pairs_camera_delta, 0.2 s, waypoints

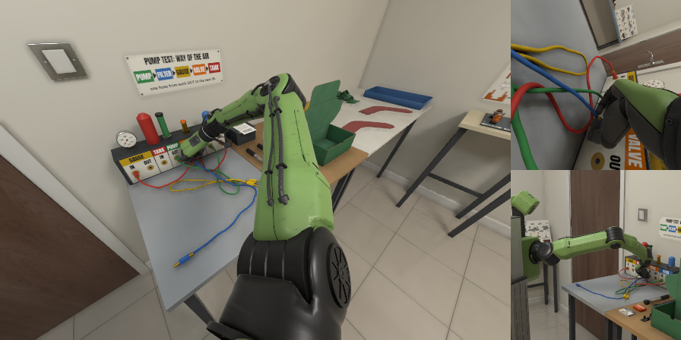R -270 -50 728, -35 35 87, -78 41 -48, 3, tips 17 34 106, 18 59 108, 6 43 74, -10 40 66. Base. Head -69 40. Camera 469, 0 -76 -64

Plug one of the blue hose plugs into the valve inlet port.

position x=-2 y=-2 z=+3 rotation rx=+1.5 ry=+1.0 rz=-1.1 grip=-3 thumb thumb_x=+0 thumb_y=+2 thumb_z=+0 index index_x=+0 index_y=-5 index_z=+0 middle middle_x=+0 middle_y=+0 middle_z=-1 ring ring_x=+0 ring_y=+0 ring_z=-1 | base forward=+0 left=+0 turn_left=+0.0
